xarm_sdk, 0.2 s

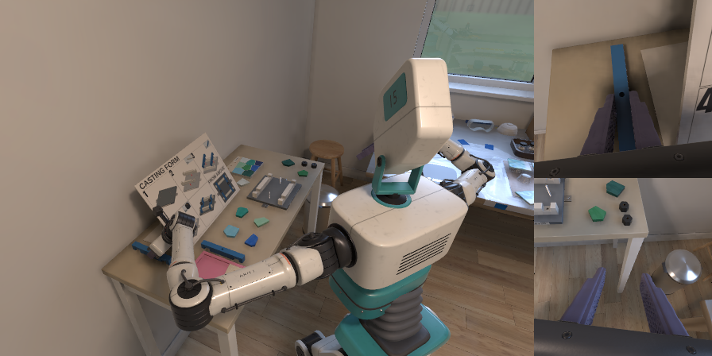R 503 -324 161, 58 27 -77, 42 -91 0, 50. L 480 605 23, 50 39 -77, 61 -79 0, 20. Base. Camera -355 582 844, 74 -37 -57, -45 -89 0
right.set_servo_cartesian([502.7, -324.5, 161.3, -179.8, -39.7, 25.0])
right.set_gripper_position(333)
left.set_servo_cartesian([480.2, 604.9, 22.8, 179.8, -39.3, 38.0])
left.set_gripper_position(130)
base.move(0.0, 0.0, 0.0)

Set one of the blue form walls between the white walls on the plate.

right.set_servo_cartesian([502.6, -324.8, 161.3, -179.8, -39.7, 25.0])
left.set_servo_cartesian([474.2, 605.0, 35.8, 179.8, -39.3, 38.1])
left.set_gripper_position(1)
